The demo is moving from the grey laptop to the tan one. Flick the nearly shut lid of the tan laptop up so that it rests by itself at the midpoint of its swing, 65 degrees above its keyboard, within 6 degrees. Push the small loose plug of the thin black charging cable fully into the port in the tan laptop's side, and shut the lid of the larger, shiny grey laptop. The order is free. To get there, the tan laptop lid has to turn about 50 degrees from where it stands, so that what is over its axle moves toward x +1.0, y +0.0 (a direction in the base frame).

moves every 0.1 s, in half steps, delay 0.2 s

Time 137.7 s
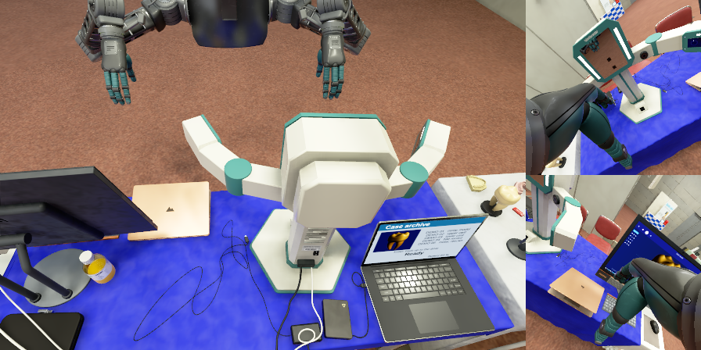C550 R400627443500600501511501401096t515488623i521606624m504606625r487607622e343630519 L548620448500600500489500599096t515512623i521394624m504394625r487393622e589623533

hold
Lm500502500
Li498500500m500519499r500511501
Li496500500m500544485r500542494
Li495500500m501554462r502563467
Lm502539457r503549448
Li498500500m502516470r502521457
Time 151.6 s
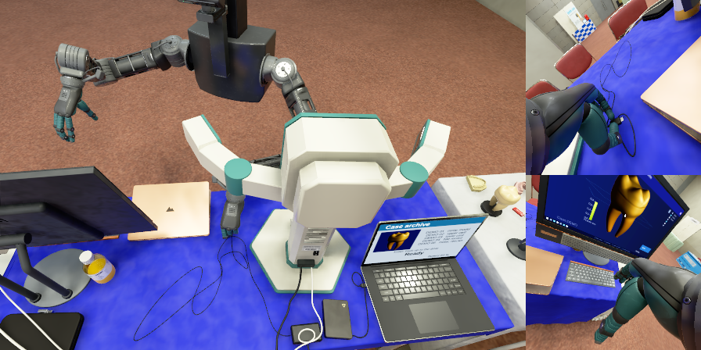C550 R349664439500600501468501405096t515488623i521606624m504606625r487607622e330667532 L474726378499600499511501599002t518467606i518443609m506455563r490457556e555691450

L470508511500472500500
L473512508500480500500
L481514503501490498500
L488514499
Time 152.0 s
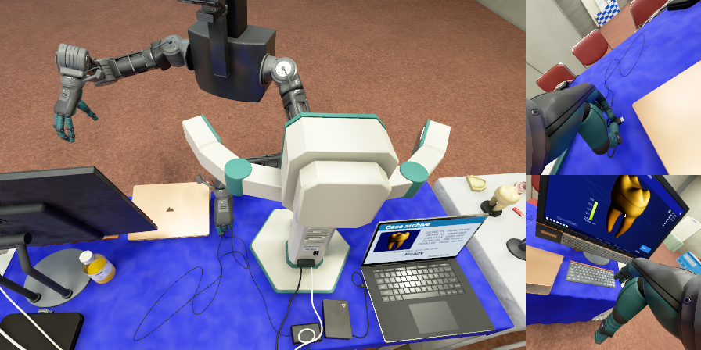C550 R349664439500600501468501405096t515488623i521606624m504606625r487607622e330667532 L468727381499600499487501599002t518467606i518443609m506455563r490457556e545693448

L494508498
hold
hold
hold
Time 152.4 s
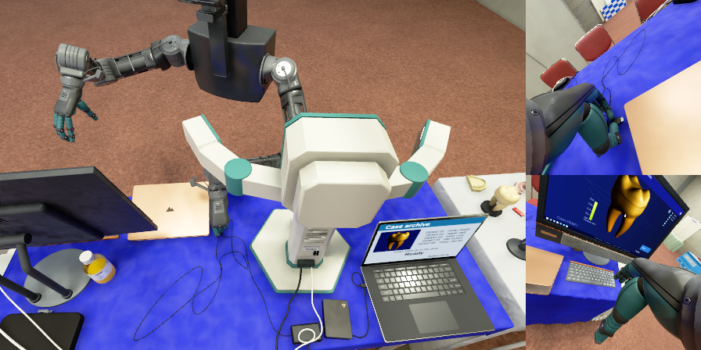C550 R350664439500600501468501405096t515488623i521606624m504606625r487607622e330667532 L465730381500600499482501598002t518467606i518443609m506455563r490457556e541695447

L500502500
hold
L500506500
L500508500
L500510500
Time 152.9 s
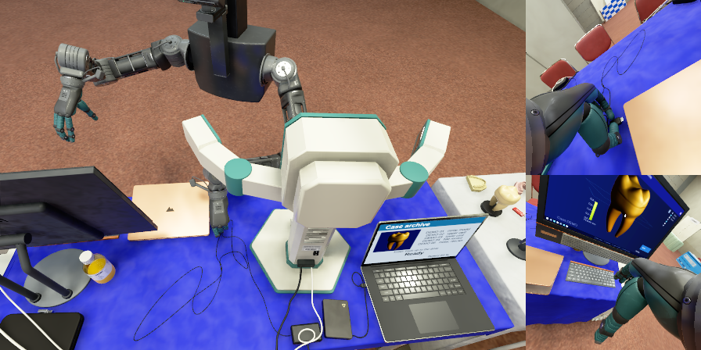C550 R349664439500600501468501405096t515488623i521606624m504606625r487607622e330667532 L465730381500600499482501598002t518467606i518443609m506455563r490457556e541695448

L500508500
L500506500
L500508500
L500500500
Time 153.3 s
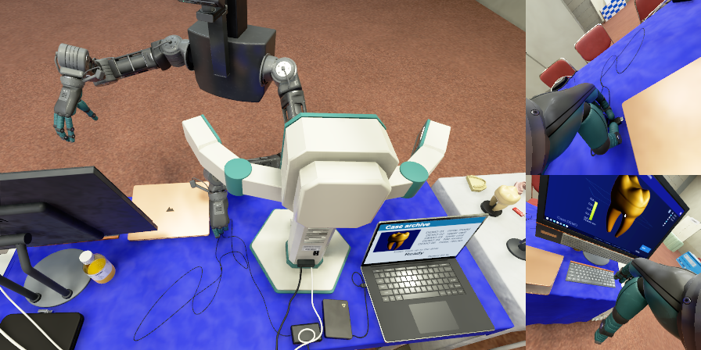C550 R350664439500600501468501405096t515488623i521606624m504606625r487607622e330667532 L465732381500600499482501598002t518466606i518443609m506455563r490457556e541695448

hold
Lt499496498
hold
hold
hold
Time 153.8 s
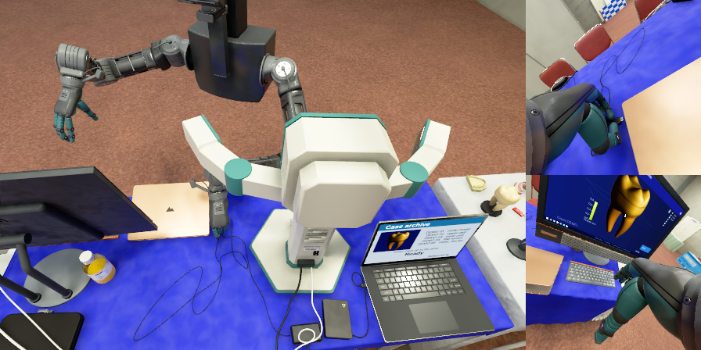C550 R349664439500600501468501405096t515488623i521606624m504606625r487607622e330667532 L465731381500600499482501598002t518466606i518443609m506455563r490457556e541695448

L496500502
L493500503
L490500500500502500500
L491500499
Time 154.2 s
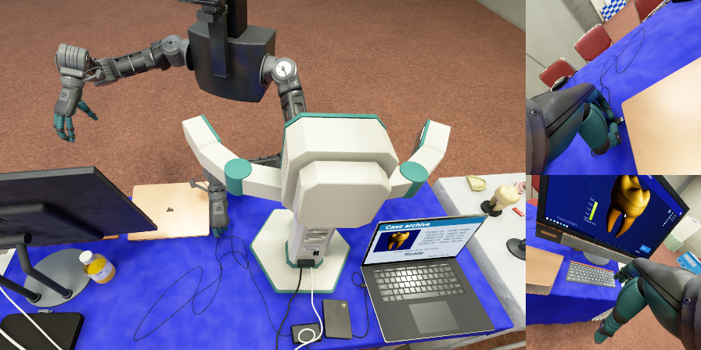C550 R350664439500600501468501405096t515488623i521606624m504606625r487607622e330667532 L464731381500600499482501598002t517466607i518443609m506455563r490457556e540695448

L491500499
L493500500
L493500500
L491500499
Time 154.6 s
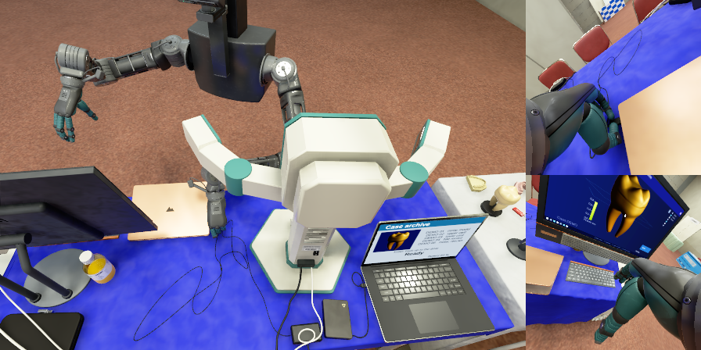C550 R349664439500600501468501405096t515488623i521606624m504606625r487607622e330667532 L462731381500600499483501599002t517467607i518443609m506455563r490457556e539695447

L491500499
L493500500
L496500499
L496500499
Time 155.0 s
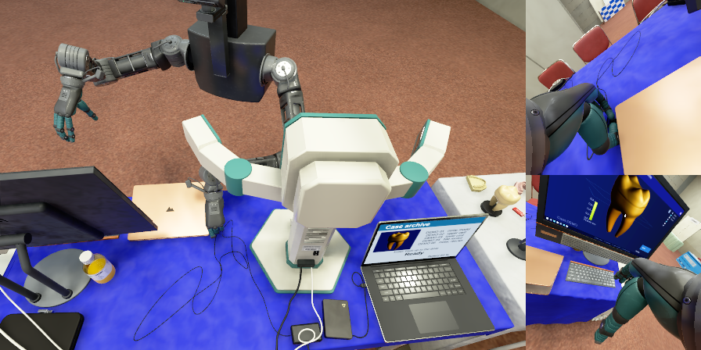C550 R350664439500600501468501405096t515488623i521606624m504606625r487607622e330667532 L461731381500600499483501599002t517467607i518443609m506455563r490457556e537696447

hold
hold
hold
L497502500
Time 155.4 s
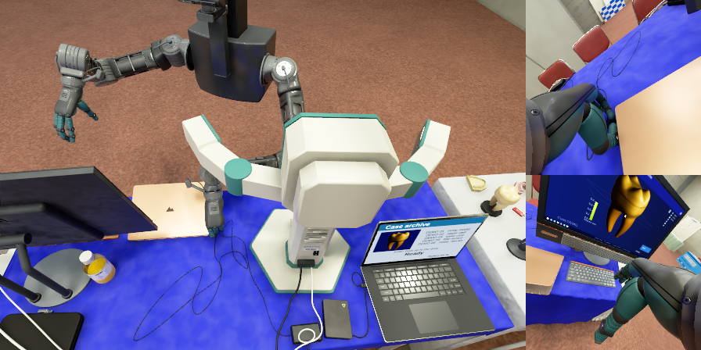C550 R350664439500600501468501405096t515488623i521606624m504606625r487607622e330667532 L461731381500600499483501599002t516467607i518443609m506455563r490457556e537695447

L502502501
L504502501
L504502501
hold
L504502501
hold
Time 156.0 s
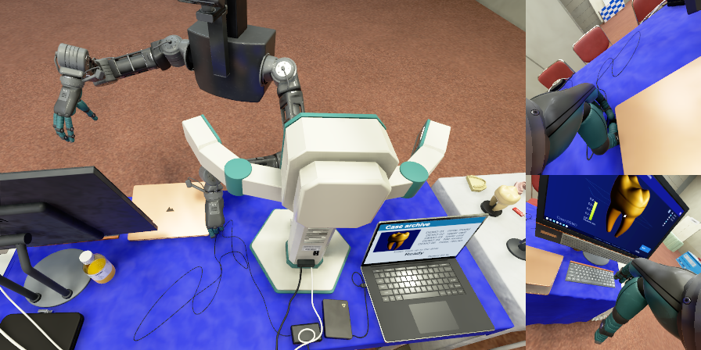C550 R349664439500600501468501405096t515488623i521606624m504606625r487607622e330667532 L461731381500600499483501599002t517467607i518443609m506455563r490457556e538696447

hold
Rt505503501i500503499
Rt534524502i501513494m500508499r500503499
Rt557554489i503522488m500522494r499512496
Rt551579468i505531477m500535486r497524488
Rt513586454i504523481m500531484r496527484
Rt484564462m501520487
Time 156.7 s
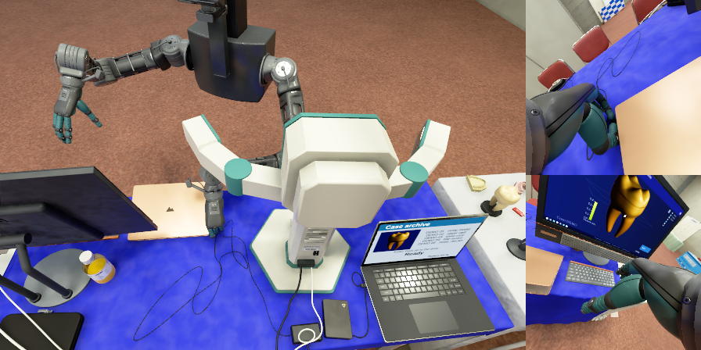C550 R349664439500600501468501405075t573539613i524628612m504630619r486620617e330667532 L461731381500600499483501599002t517467607i518443609m506455563r490457556e538696447

Rt478534479i501506493m501511490r498510492
Rm500506493r499508492
Rt493503500i501504495r499506493
R510512502498496499500 Lt501498499i501504498
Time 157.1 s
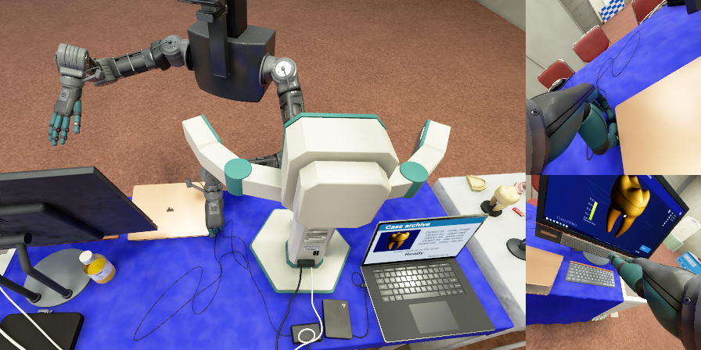C550 R349664439500600500468501405028t559602575i526638603m505652604r483641602e330667532 L461731381500600499483501599002t517467607i518443609m506455563r490457556e538696447

R525530506496492499500 Lt500500499i500501500
R542552513492486501500t500501499i500504496 Lt500502500i500498500
R556570515488482499500 Lt499505500i499495500
R562578516488478499500i500503496 L504494501t499510500i499488499m500501503r500501502
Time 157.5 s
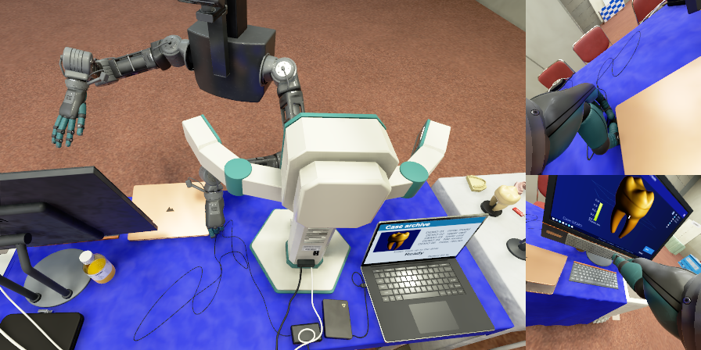C550 R354670440500600497474497403028t555603575i526640602m504653602r482645597e329670537 L461731381500600499483501599003t517467606i518443609m506455563r490457556e538696447

R563578515487478501500i501503496 L504484501t500506500i499491499m500501506r500501505
R563578515486478500500t501500500 L507472500t501502500m500500506r500502506
R563580515487476498500 L514464505497500500500m500500506r500502506
R563580518487476498500t501500500 L527460514493502500500m500500505r500501505
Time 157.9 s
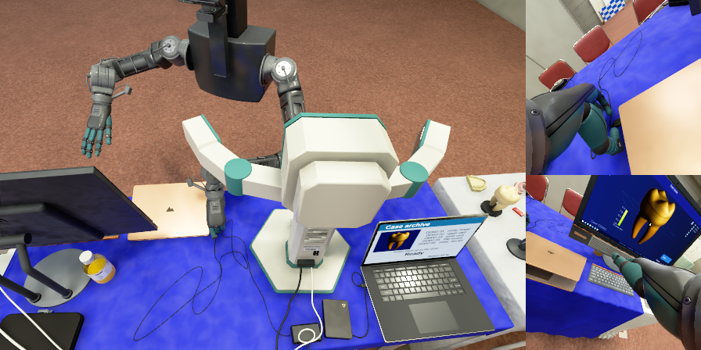C550 R368687443501599487490487401028t556604574i527641600m504653602r482645597e329675549 L462728381500600499483501599016t517475607i517432608m506456568r490459561e539695447

R563580518487478498500t499500500i500504496 L548464526490504498500t500499500m500500504
R563582518487478501500 L561468535487506498500
R563582515487478501500t499500500 L562472536485506497500r500500501e577484522
R563580515487478498500i500499501 L553478532487504498500
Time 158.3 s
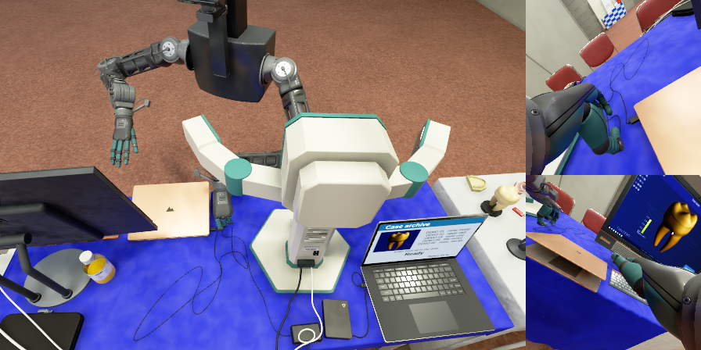C550 R382705447505597478507478403030t556604574i527644596m504653602r482645597e330679557 L471720386501600491486509599015t517474607i517432608m506456573r490460565e551693450

R561580514487476498500 L540484526490504498500
R557576516488478499500i500499501 L527490517494504498500
R553570515490482500500 L513494506
R546560511490484500500 Lm500500501
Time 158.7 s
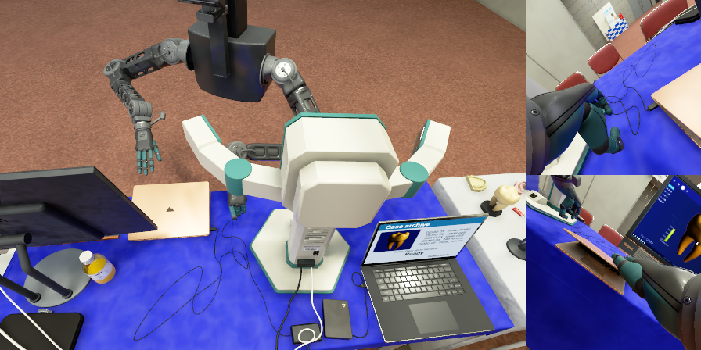C550 R394720449509595470522469407030t555604574i527644597m504653602r482645597e332684561 L480716391502598483489517598015t517474607i517432608m506456574r490460566e561691453

R539548508493486500500
R523532506496490499500
R509514504e502502501
R502504501e498496499
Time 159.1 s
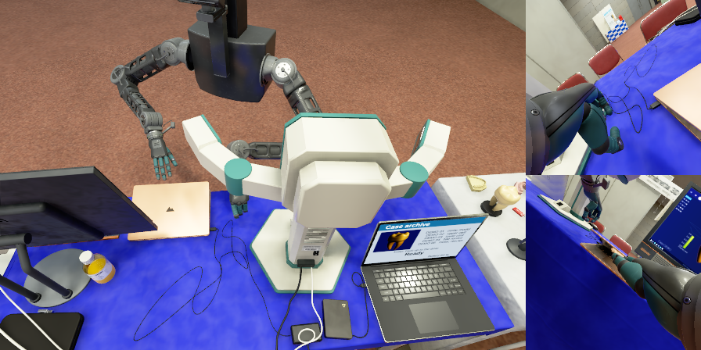C550 R404732452513593465532463413030t555604574i527644597m504653602r482645597e336692563 L481716391502598483489517598014t517473607i517432608m506456574r490460566e563690454

Re498498499
hold
hold
hold
Lt513494502i499491505m499500505r500500501
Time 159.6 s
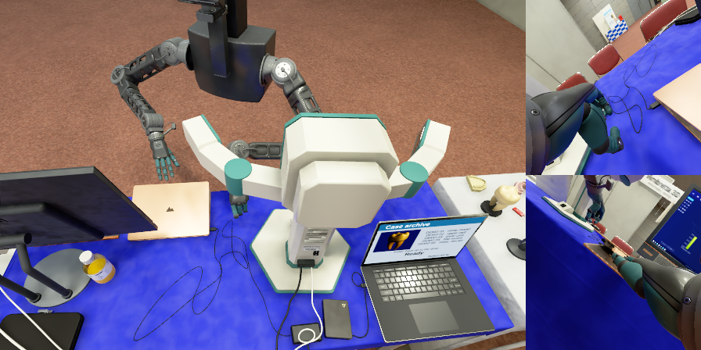C550 R405733452514593465533463413030t555604574i527644597m504653602r482645597e336692563 L481716391502598483489517598014t517473607i517432608m506456575r490460566e563690454

Lt536477500i500469510m498489532r500501516
Lt546458489i503446503m497446550r497475547
Lt534446475i508440486m498402526r493423546
Lt506446467i509459480m500406492r493403515
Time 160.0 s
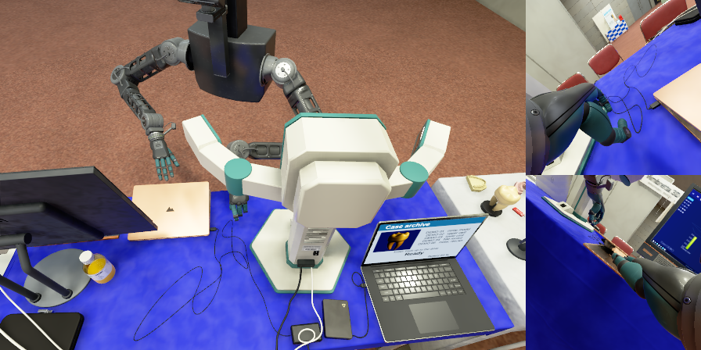C550 R405733452513593465533463413030t555604574i527644597m504653602r482645597e336692563 L481716391502598483489517598017t553453608i517399618m504442611r490459589e563690454

Lt490462475i507482486m501446476r496427486
Li503494493
Lt492494497m500495495r500490491
R501502498 L503500502t496498500r500495494
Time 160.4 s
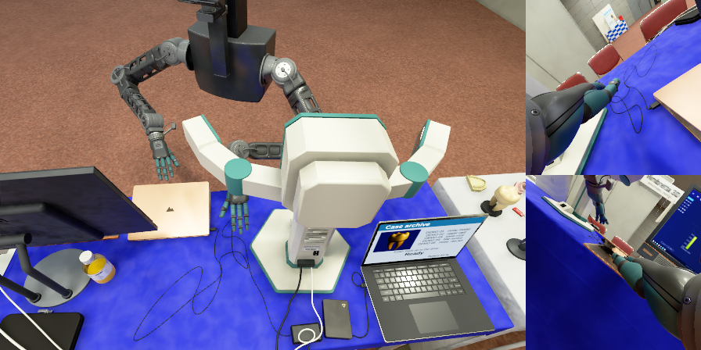C550 R405733452513593465533463413030t555604574i527644597m504653602r482645597e336692563 L481716391502598483489517598030t559398574i526358598m504348604r482361604e563690454

R502510487 L524500512496498499500t498500501
R506518475 L550502523493496500500
R512516462 L578504535491494499500r500499499
R513508453 L592502543490494498500
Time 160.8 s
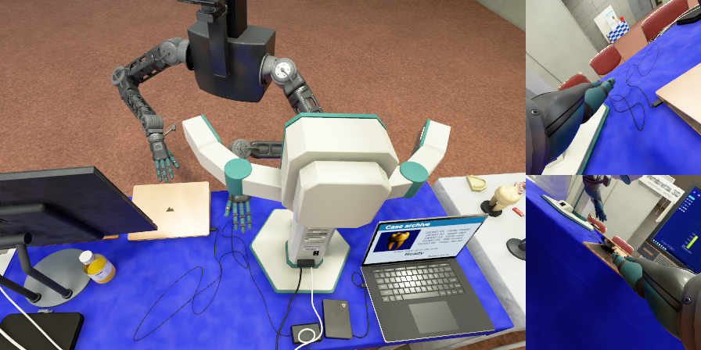C550 R405735449513593465533463413030t555604574i527644597m504653602r482645597e337695560 L486716393502598480488520597030t555396575i526357596m504346602r482356598e568689457

R511490454 L598500542487494498500
R506472460 L599502540487492498500
R503454468 L601500534490492498500
R502438472m500500501r500500501 L601496527490492498500
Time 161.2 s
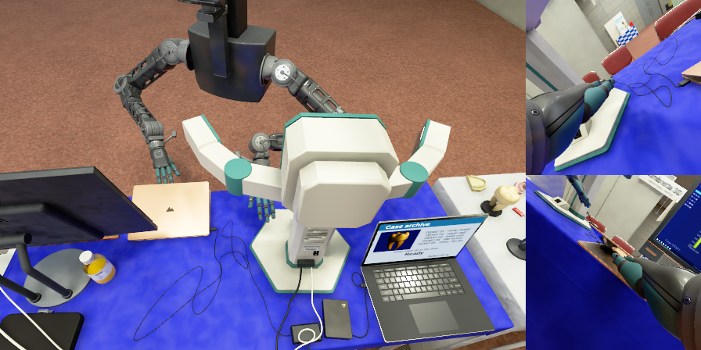C550 R407734441514593466533463413029t555604574i527644597m504652603r482645597e340699553 L505716401505596471484529594030t555396575i526357596m504346602r482355597e583681467

R502434470 L603492516488490496500
R501434467m500502498r500501499 L605492510488490496500
R504438463m500504496 L605490507490490498500
R504442459r500503496 L605488503490490498500e508394555
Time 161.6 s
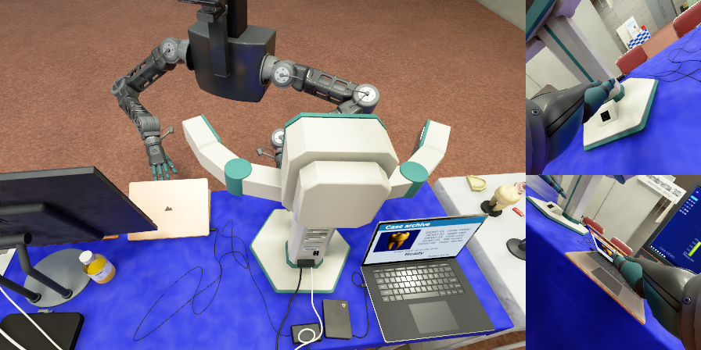C550 R408721434513593466533463413028t555604574i527644597m505650606r483643600e340697544 L530715406510592462479539590030t555396575i526357596m504346602r482355597e599651483

R505446455m499504496 L604488497488490496500
R503450453 L604488495488490496500
R503458453m499505494r500503497 L603488492488492496500
R503466458 L605488486490492498500
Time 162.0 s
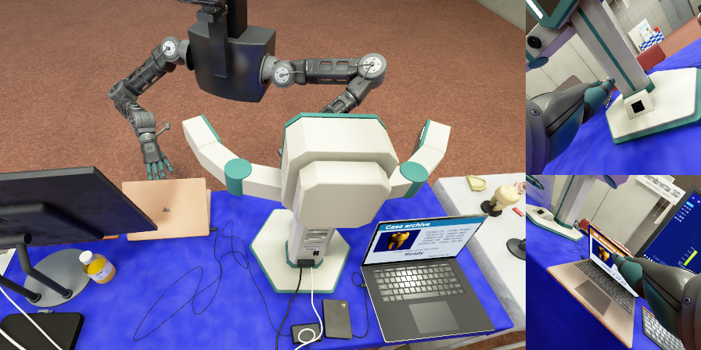C550 R408711426513593466533464413028t555604574i527644597m505650606r483644599e341696535 L551713406514589456474546585030t555396575i526357596m504346602r482355597e600634492

R504474466m499505493 L603490479491492496500
R503482475m499505493r499501498 L600492472492494497500
R500492486m499505493r499502497 L597496463494496498500
R500496493m500506492r499501498 L595498455494496498500
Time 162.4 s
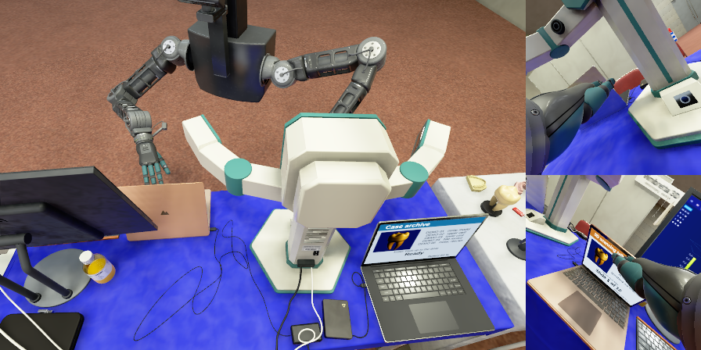C550 R409704418513593466533463413029t555604574i527644597m504652605r483646596e343695526 L573710402519585450471553579030t555396575i526357596m504346602r482355597e599623500

Rm499506491r499500500 L585500452
Rr500499501 L572500453497500498500e504512488
Rm499506491 L558500460
Rm499506490r500499501 L545500471
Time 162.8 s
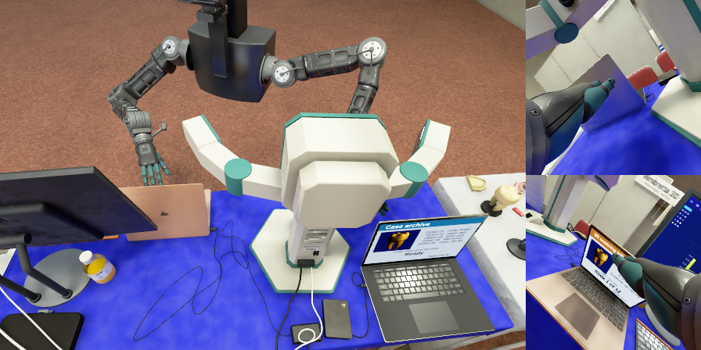C550 R409704417513593466533463413029t555604574i527644597m504652604r482646596e344694524 L595710391520582447470557577030t555396575i526357596m504346602r482355597e599625500

Rm500506490 L526500484
Rm500506490r500500501
Rm500507489
Rm499507488
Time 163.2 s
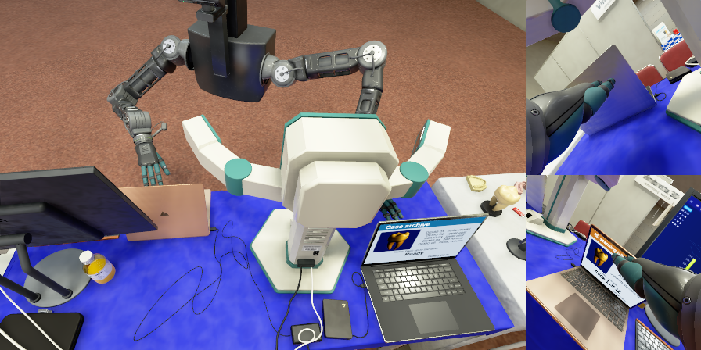C550 R409704417513593466533463413030t555604574i527644597m504653603r482646597e344694525 L601710388520582447470557577030t555396575i526357596m504346602r482355597e600626499

Rm499508487r500501499
Rm499507487
Rm499507487r500501498 L500498497
Rm499506488
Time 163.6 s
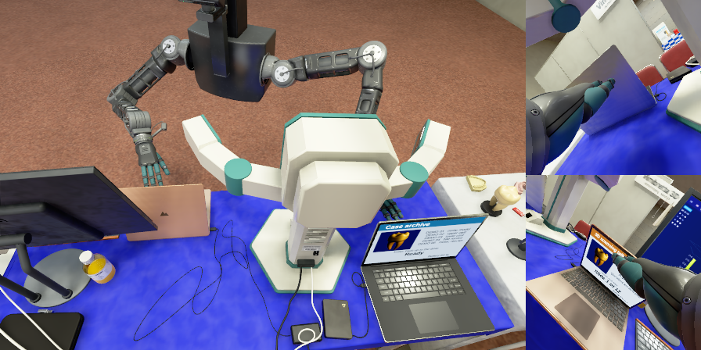C550 R409704417513593466533463413031t555604574i527644597m504656599r482646597e344694525 L601710388521582447470557577030t555396575i526357596m504346602r482355597e600626499

Rm499506488
Rm499505488r500501498 L500500497
Rr500501498
Rm500504490r500502497
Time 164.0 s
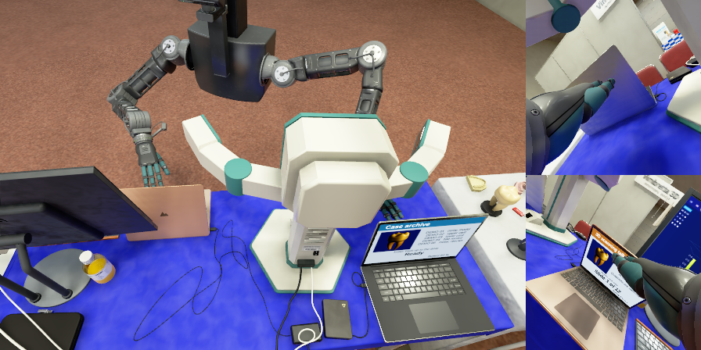C550 R409704417513593465533463413033t555604574i527644597m504660593r482644599e344694525 L601709387521582447470557577030t555396575i526357596m504346602r482355597e600626499

R493500507m500500498r500502497 L502496490
R481502521m500499501 L505490469
R464506538m500496509 L504486452
R448510556m500494512 L505484440502500501500
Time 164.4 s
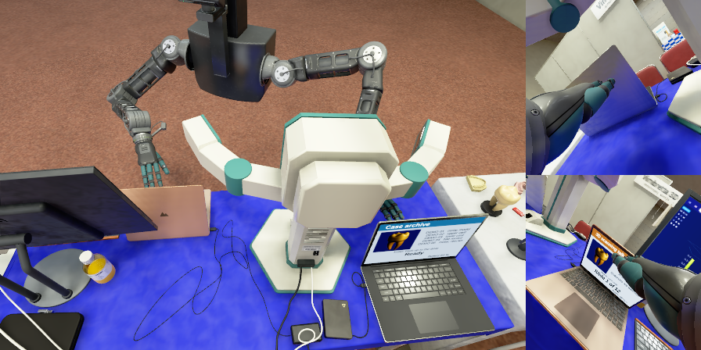C550 R408703418513593465533462413033t555604574i527644597m504660588r483642601e343694527 L602708384521582447470557577030t555396575i526357596m504346602r482355597e600627498

R445510564m500494510e454466583 L506484436503500502500
R450510560m500496506e460460577 L505486430508500503500m501499499
R460506543m500498503 L507488424512500504500
R472502527500500500500 L506492421515500506500m502501501
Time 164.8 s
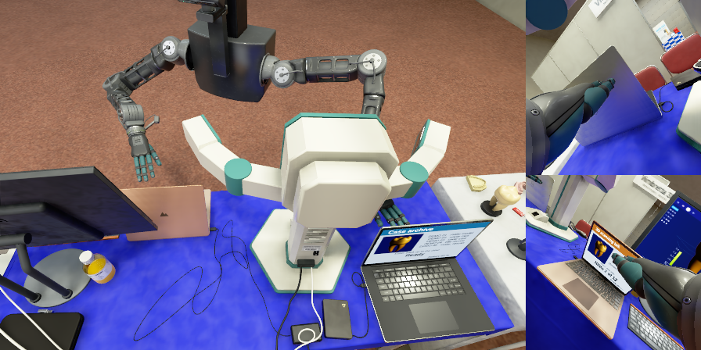C550 R396706432513593465533463413030t555604574i527644597m504654600r483642601e334687544 L603706371520584449469554578030t555396575i526357596m503346601r482355597e600634492

R484500516 L506498426515502506500
R493500507 L505506437515502506500m502501500
L506510446517500504500m503499498
L506520446515500503500
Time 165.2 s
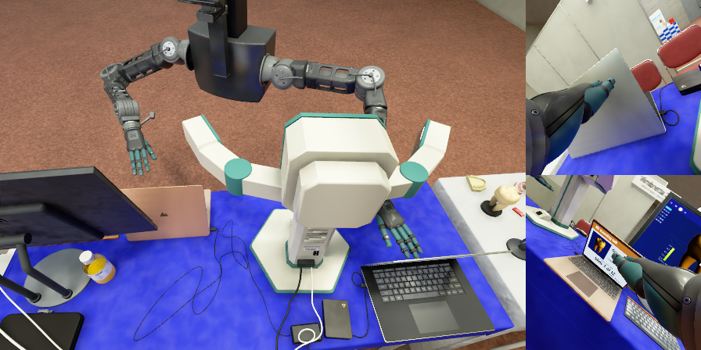C550 R392706436513593465533462413030t555604574i527644597m504653602r483642601e331683551 L604706356515590459467544584030t555396575i526357596m503347602r482355597e599647483

L505534445514502505500m501500500
L500546448515502506500
L498554454517502504500m500501501
L498560464515502503500
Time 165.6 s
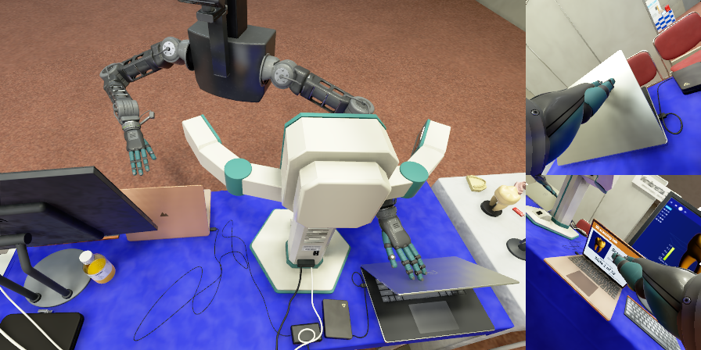C550 R392706436513593465533463413030t555604574i527644597m504653602r483642601e331683551 L605713345511595470465532588031t555396575i526357596m505345599r482355597e590673472

L499560477515500503500
L499554487513500502500
L500546493510500502500m500504505
L502536497506500502500m500504506
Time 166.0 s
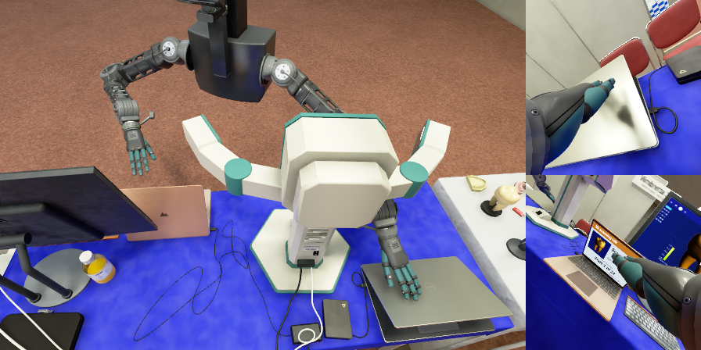C550 R392706436513593465533463413030t555604574i527644597m504653602r483642601e331683551 L604725340507598480464521591031t555396575i526357596m505345599r482355597e579680461

L502530501m500503504
L500524503m499503503
L500520503m499502502
L499516502502500501500m499502502
